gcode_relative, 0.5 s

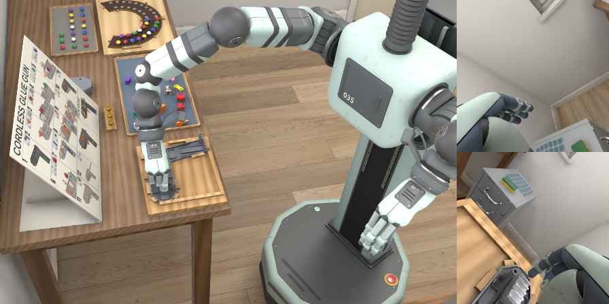R 579 -197 51, -2 1 -100, 42 91 0, 25, tips 12 13 104, 13 65 105, 5 36 61, -9 34 53. L 419 309 305, 0 0 -100, -100 0 0, 81, tips 13 10 103, 18 -89 104, 3 -89 105, -11 -90 102. Base. Camera 1007 569 1096, -44 -53 -73, -80 60 4

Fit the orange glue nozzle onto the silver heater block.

T1 G91 G1 X-55.2 Y-65.2 Z18.6 A-0.2 B-0.1 C3.1 S19.4
T1 M100 (thumb) 0.5 5.7 0.0
T1 M100 (index) 0.0 -4.8 0.5
T1 M100 (middle) 0.0 -0.1 1.1
T2 G91 G1 X-0.2 Y0.1 Z0.1
